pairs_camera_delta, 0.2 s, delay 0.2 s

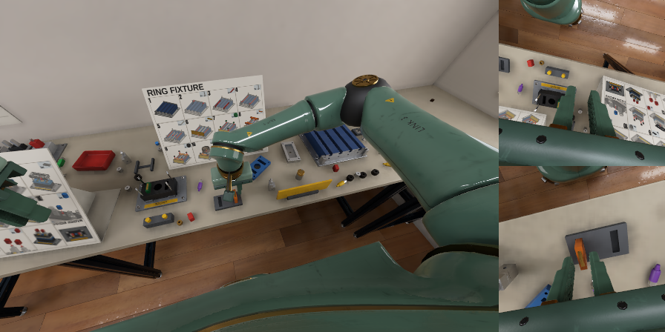R -50 85 552, 0 61 80, -97 18 -14, 22. L -347 78 261, 0 61 79, -97 19 -15, 19. Base. Camera 550, 0 -61 -80

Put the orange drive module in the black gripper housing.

R: position x=+0 y=+9 z=+10 rotation rx=+0.1 ry=+0.0 rz=+0.1 | L: position x=+0 y=+0 z=+0 | base forward=+0 left=+0 turn_left=+0.0
